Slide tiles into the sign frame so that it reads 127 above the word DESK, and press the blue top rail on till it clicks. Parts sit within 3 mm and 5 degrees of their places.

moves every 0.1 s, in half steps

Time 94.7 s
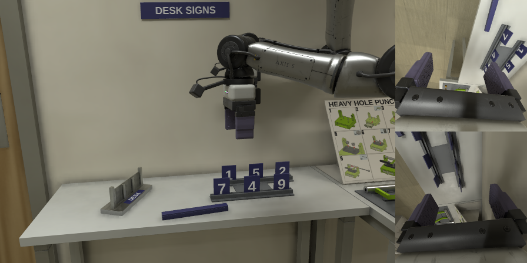C513 R541535513500600500488500599094e620503525 L524542431500600500488500599094e590507384

hold
B504500500
B516500500
B531500500
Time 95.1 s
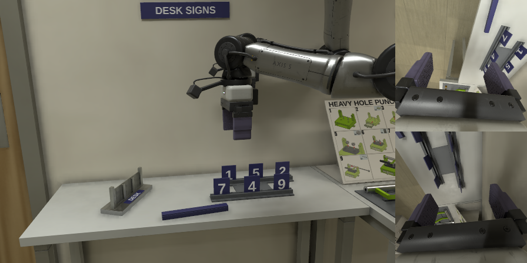C513 R535535512500600500488500599094e614503525 L519543430500600500488500599094e584508383

B545500500
B554500501
B559499501
B558499500
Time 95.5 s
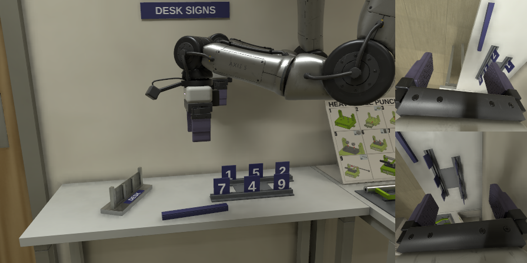C513 R514535510500600500488500599094e597503523 L497542428500600500488500599094e567507381

B552500500
B542500500
B528500500
B512500500
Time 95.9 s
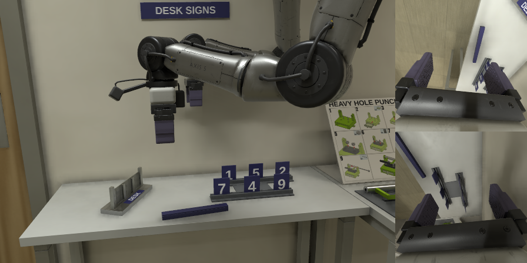C513 R497534508500600500488500599094e578503520 L481542426500600500488500599094e548507379

hold
hold
hold
hold
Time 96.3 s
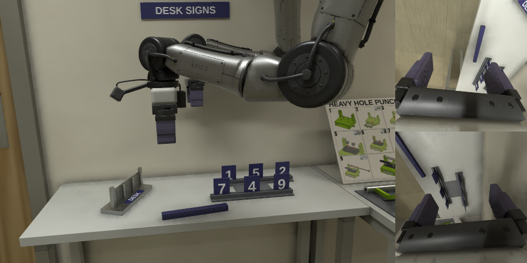C513 R499535508500600500488500599094e578503520 L482542426500600500488500599094e548507379

hold
hold
L524500482
L550500463
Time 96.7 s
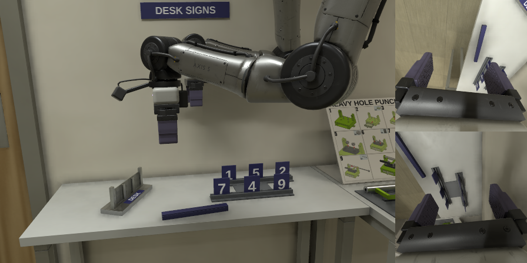C513 R498534508500600500488500599094e578503520 L485542423500600500488500599094e550508378

L574502445
L582500437
L586500436
L582502439
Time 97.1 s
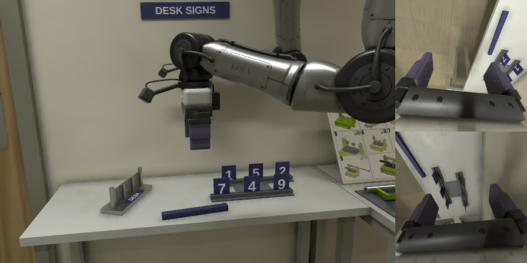C513 R499535508500600500488500599094e578503520 L504542409500600500488500599094e570512363

L563502452
L543500466
L522500482
hold
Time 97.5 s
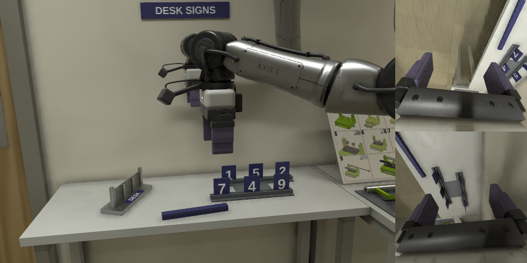C513 R499535508500600500488500599094e578503520 L510542404500600500488500599094e576511359

hold
hold
R502504500
R508516499498500500500
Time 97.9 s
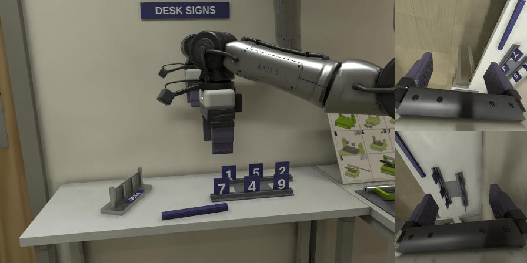C513 R499535508500600500488500599094e578503520 L510542404500600500488500599094e576511359

R522540498494500501500e534502477
R542568498490500503500e560502455
R568592498488500503500e584496442
R594608503490500503500e599486431
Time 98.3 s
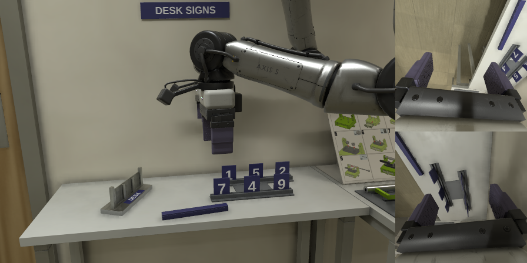C513 R509551507498600492487507599094e589503512 L510542404500600500488500599094e576511359

R620618507494502503500e610474422
R648616510500502504500e612462416
R669606514504502502500e611452412
R682588513508502499500e598446415
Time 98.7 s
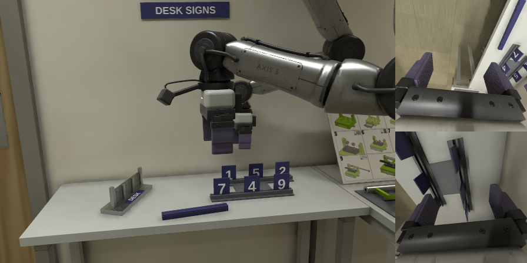C513 R541574509497600492489508599094e612495495 L510542404500600500488500599094e576511359

R678566511510500497500e582444423
R656544507513500495500e564448436
R620526503511500495500e543460452
R572514503e525476470
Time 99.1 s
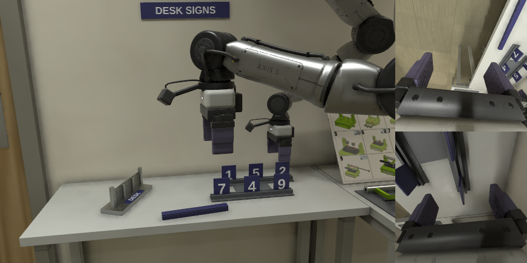C513 R571583510500600499488501599094e626485482 L510542404500600500488500599094e576511359

R530504501e509490487
Re502498496
R498500500
hold
R500502500502500500460
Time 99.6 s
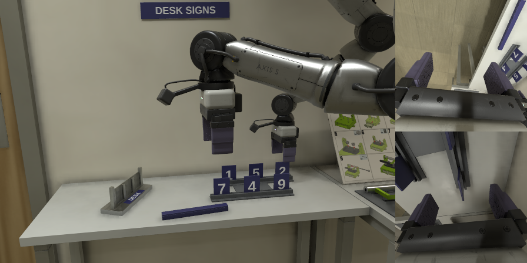C513 R573583510500600499489501599094e627484480 L510542404500600500488500599094e576511359

R500516500502498500460
R498530500500498498460
R498534502
R500528502500500500460
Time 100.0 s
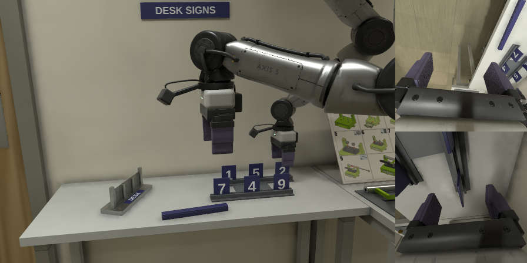C513 R573588510501600500488500599077e624486481 L510542404500600500488500599094e576511359

R502516498502500500460
R500504498500500500460
R500500500500500500463
R500500502500500500460
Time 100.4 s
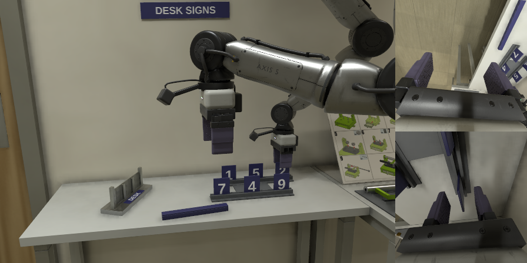C513 R573590510500600500487500599041e624487481 L510542404500600500488500599094e576511359

R500500500500500500460
hold
hold
hold
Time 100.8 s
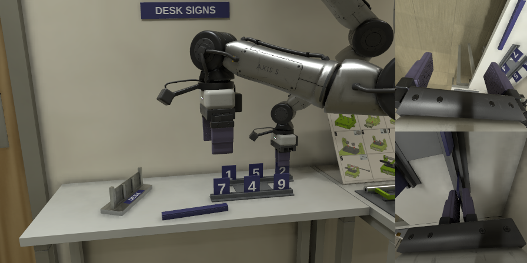C513 R573590510500600500487500599005e624487481 L510542404500600500488500599094e576511359

hold
hold
hold
R500472500
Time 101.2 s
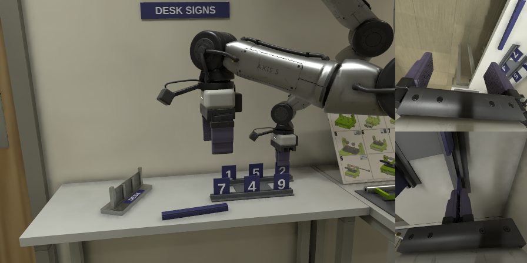C513 R573590510500600500487500599003e624487481 L510542404500600500488500599094e576511359

R498440500
R492414497500494500500
R478404494500488500500
R449416485500480498500e510488503
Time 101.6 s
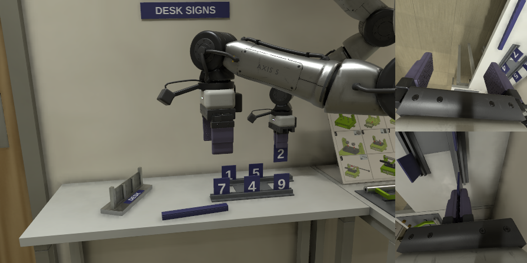C513 R570572509501600501482499598003e630480480 L510542404500600500488500599094e576511359

R422438479500474498500e483518510
R398466472500472498500
R392488472500470498500
R390498472500470498500
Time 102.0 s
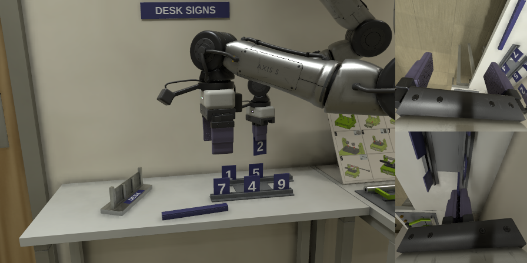C513 R549566504502600501462499592003e623487484 L510542404500600500488500599094e576511359

R392500472500472498500
R392500470500472498500e416558518
R390500470500472498500e410556516
R390500470502472498500e406552517
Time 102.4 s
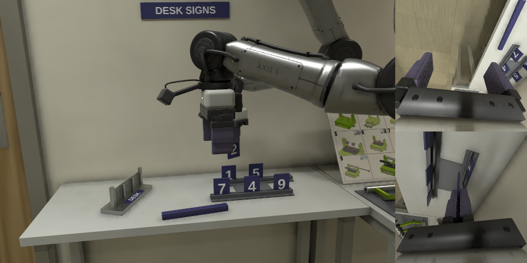C513 R526566498503600502444500583003e606499489 L510542404500600500488500599094e576511359

R392500472502472498500e402546519
R392500472502470498500e398538516
R392500472500472498500e396532512
R392500472500472498500e395528508
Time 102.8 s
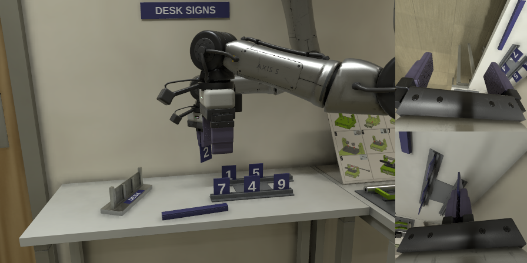C513 R500566492504600505426500567003e579509493 L510542404500600500488500599094e576511359

R392500472500472500500
R390500472502472500500
R392500472502472498500
R392498470502472498500
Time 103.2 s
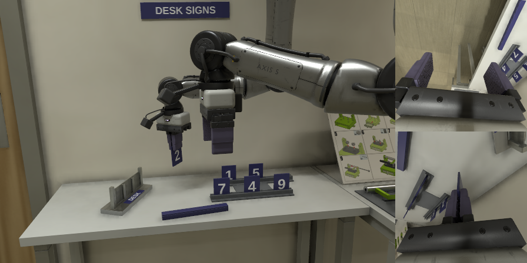C513 R480566487504600507415500553003e562511494 L510542404500600500488500599094e576511359

R392498470502470500500
R392500472502472500500
R392500472500474500500e391482480
R398500472500478500500
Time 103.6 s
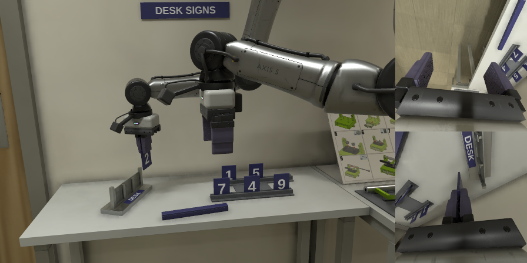C513 R457566481504600508406501534003e538509492 L510542404500600500488500599094e576511359

R410504473500484500500
R435512482
R461518490500496502500
R484518497
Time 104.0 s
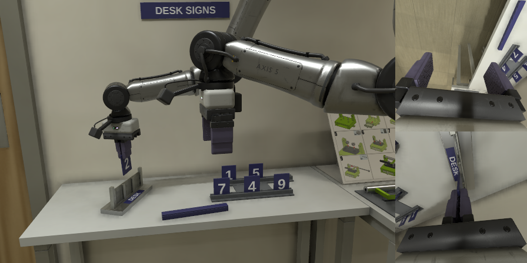C513 R445569478503600509404500529003e522504488 L510542404500600500488500599094e576511359

R496512498
hold
hold
hold
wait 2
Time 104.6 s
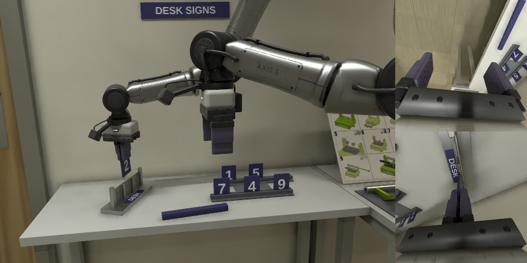C513 R445570478503600509404500529003e521504488 L510542404500600500488500599094e576511359

R500516502
R500530502500502498500
R500532500
R498522498
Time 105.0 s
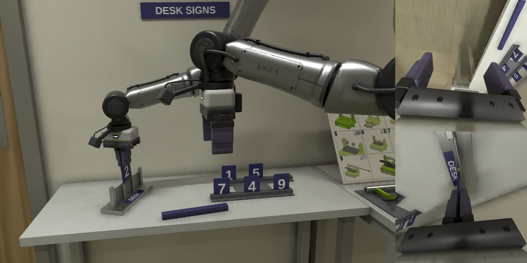C513 R445575478504600509404501530003e519503487 L510542404500600500488500599094e576511359

R500514498
R498508496500500502500
R498508498498500502500
R500512502494500501500
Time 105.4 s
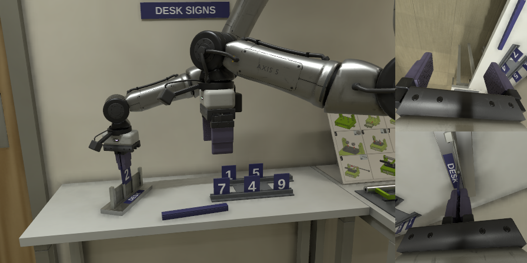C513 R444578478503600508404500530003e519502487 L510542404500600500488500599094e576511359

R502520504488500503500
R503528506485500505500
R504536504
R502540502
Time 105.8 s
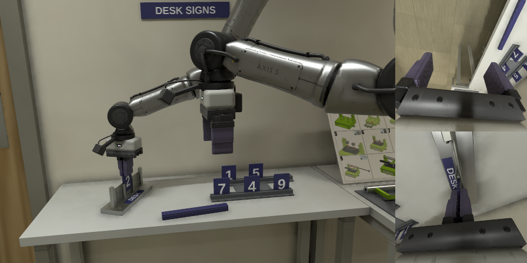C513 R445584479500600501404500529003e518502488 L510542404500600500488500599094e576511359

R500534500500500500500
R500524500
R500512500
hold
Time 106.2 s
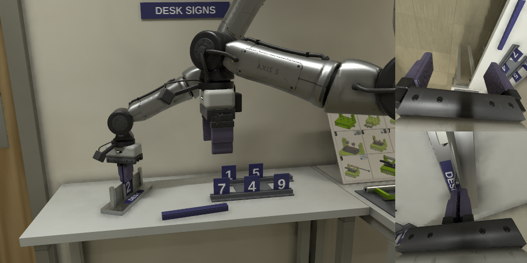C513 R445588479501600500404501529003e515500486 L510542404500600500488500599094e576511359

R502506500
hold
R502506500500500500519
hold
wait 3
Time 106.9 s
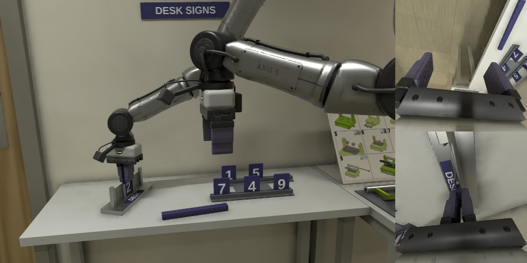C513 R445588479501600500404501529011e514500486 L510542404500600500488500599094e576511359

hold
hold
hold
R500496500
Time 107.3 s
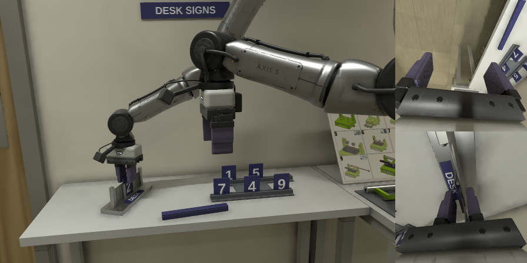C513 R445588479501600500404501529022e514500486 L510542404500600500488500599094e576511359

R500474500
R506450503500502500500
R525442508500510500500
R551450517500520500500
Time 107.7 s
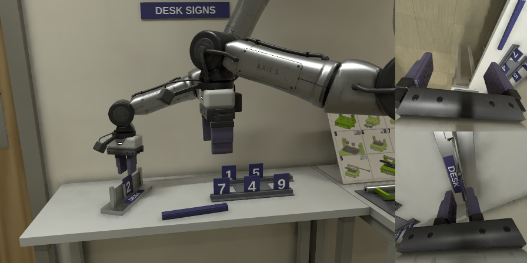C513 R447580479500600500405500532022e522504489 L510542404500600500488500599094e576511359

R578472527500532500500
R597490533500540500500e610530508
R605500536500544500500e614524501
R605502534500544500500
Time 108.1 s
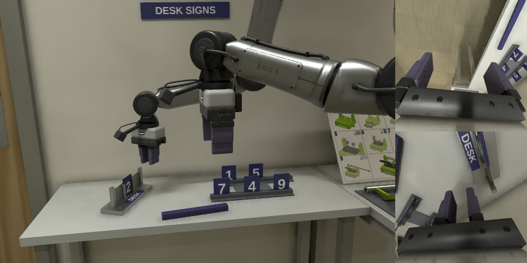C513 R465576485500600500417500556022e544510491 L510542404500600500488500599094e576511359

R605502536500544500500
R605500536500544498500
R607500536500546498500
R605500534500546500500
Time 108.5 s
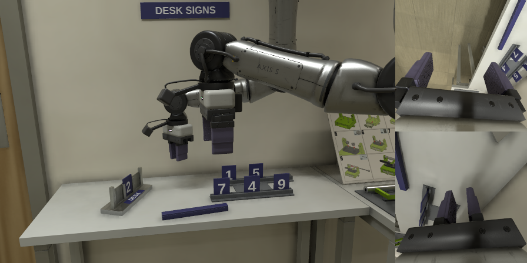C513 R487576492500600500439500579022e567511490 L510542404500600500488500599094e576511359

R605502536502544500500e599488475
R605502536502544500500
R603500534500544500500
R601502534500542500500
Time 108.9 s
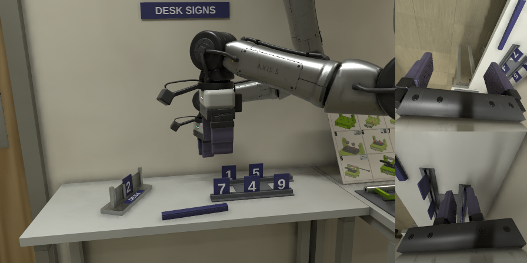C513 R510576499500600500468500595022e587508485 L510542404500600500488500599094e576511359

R590516531500536500500
R574530525500528498500
R547536516500516498500
R520532506
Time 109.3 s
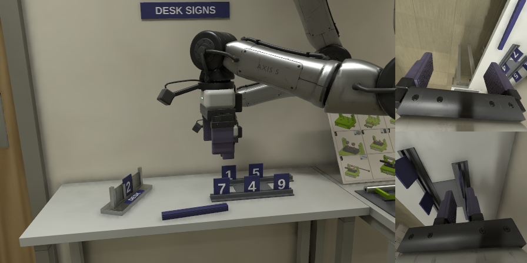C513 R525581504501600500488500599022e597504482 L510542404500600500488500599094e576511359

R504518502
R500506500
hold
hold
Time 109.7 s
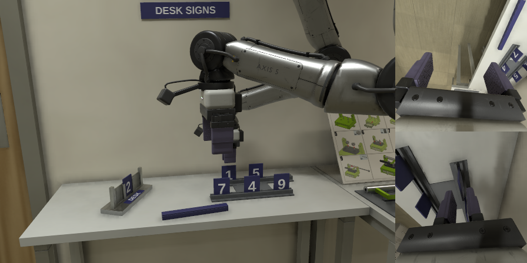C513 R526583505501600500488500599022e597504482 L510542404500600500488500599094e576511359

R500516500
R500532502
R500534500
R500526500
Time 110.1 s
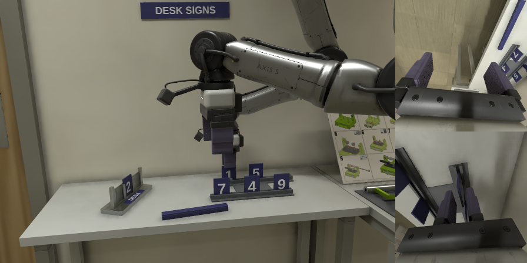C513 R526588505501600500488500599022e595505482 L510542404500600500488500599094e576511359

R500516500
hold
hold
R500498500500500500478
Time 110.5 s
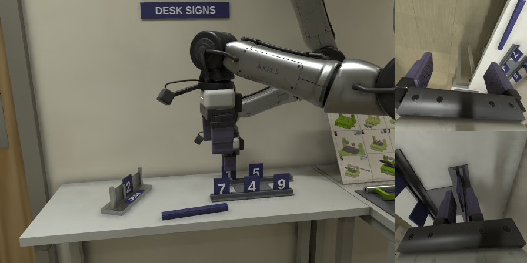C513 R526590505501600500488500599022e594505483 L510542404500600500488500599094e576511359

hold
hold
hold
hold
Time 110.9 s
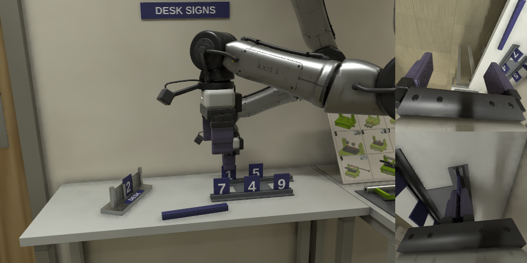C513 R526590505501600500488500599003e594505483 L510542404500600500488500599094e576511359

hold
hold
hold
R500474498e509496489
R498442498
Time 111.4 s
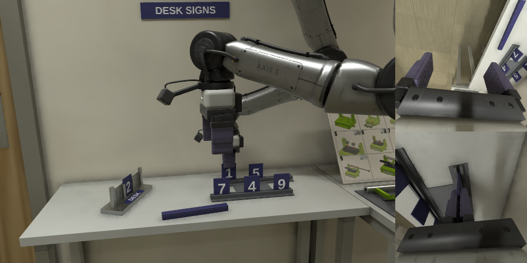C513 R526587504500600500488500599003e595505482 L510542404500600500488500599094e576511359

R492416495500490500500
R481406492500480500500
R454416482500470500500
R429436467500464500500
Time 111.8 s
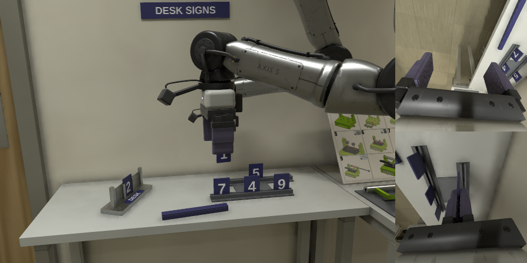C513 R519569502500600501473500596003e598504483 L510542404500600500488500599094e576511359

R412464458500462500500
R404484455500462500500
R402498453500462500500e411526512
R400500452500460500500e405522507
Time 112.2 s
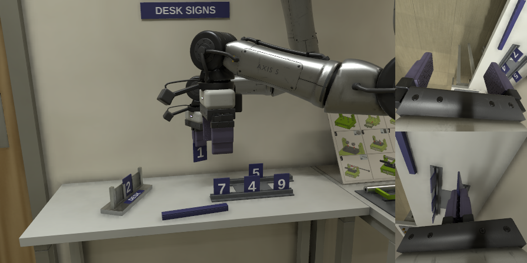C513 R499566492500600501447499585003e582509488 L510542404500600500488500599094e576511359

R400500454500462500500
R400498454500462500500
R400500454498462500500
R402500453498462500500
